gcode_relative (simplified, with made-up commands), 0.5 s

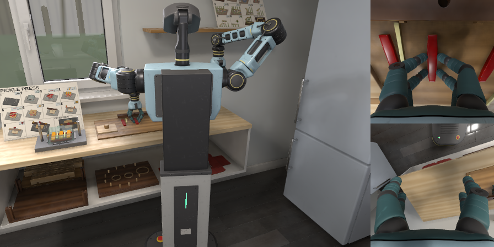R 348 -219 317, 0 0 -100, 0 100 0, 112, tips 19 -66 131, 19 66 131, -19 66 131, -19 -66 131. L 528 260 24, 0 0 -100, 28 -96 0, 16, tips 19 16 130, 19 -16 130, -19 -16 131, -19 16 130. Base. Camera -1078 95 656, 92 -9 -38, -9 -100 1

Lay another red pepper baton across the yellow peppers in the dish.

T2 G91 G1 X-0.5 Y1.3 Z48.8 A0.0 B0.0 C0.0 S1.8
